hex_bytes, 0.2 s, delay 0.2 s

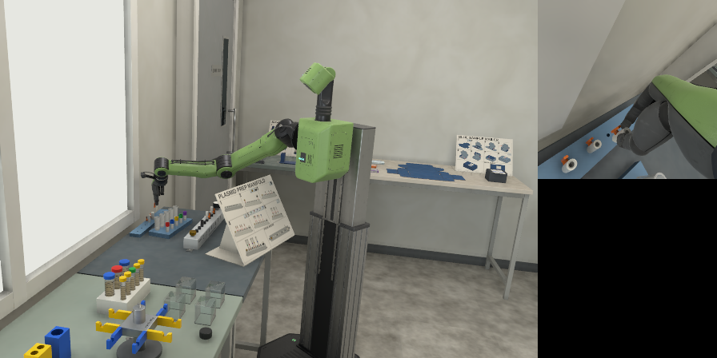R -493 706 2163, 0 100 0, -30 0 95, 1, tips 15 34 124, 17 56 125, 6 44 64, -10 42 57. Base. Camera 803, 1 25 97, 100 -6 0

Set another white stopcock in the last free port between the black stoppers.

7C87196867FE8197F0FFF800800800800800800800800800800800800800800800
